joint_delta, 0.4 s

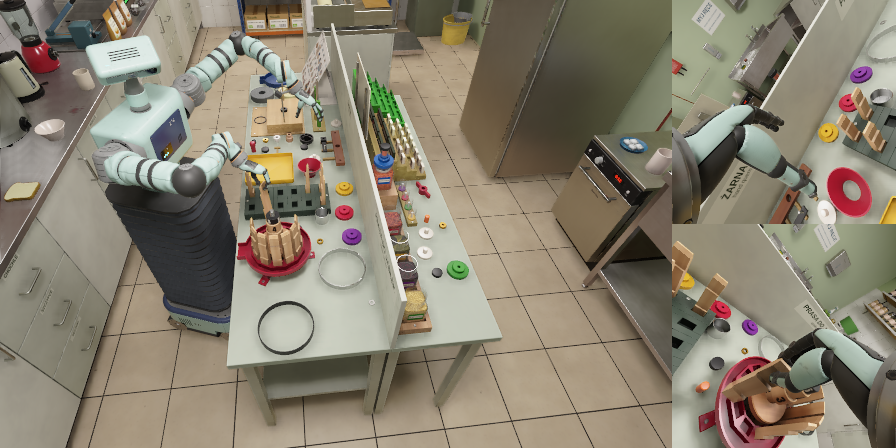R joints 97 35 -88 122 87 -114 148, 422 -14 266, 14 -8 -99, 99 -2 14, 6, tips 13 31 104, 18 49 105, 4 49 105. L joints 88 94 -81 113 97 -67 64, 492 345 343, 0 0 -100, -100 0 0, 81, tips 13 10 103, 18 -89 104, 3 -90 105. Torso joints 323. Base. Camera 937 -976 1221, -16 65 -74, 97 24 0

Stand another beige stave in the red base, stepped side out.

R514573421610528439645494t501513496i499492497m500496499 L499500500499500501499500 B500500500
